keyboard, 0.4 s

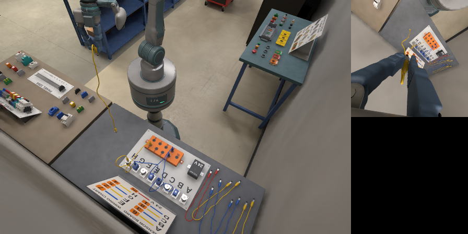R -296 560 699, -1 96 -27, 100 1 -3, 12. Base. Camera 1254, 4 84 55, 100 -5 0

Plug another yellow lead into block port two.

> x12
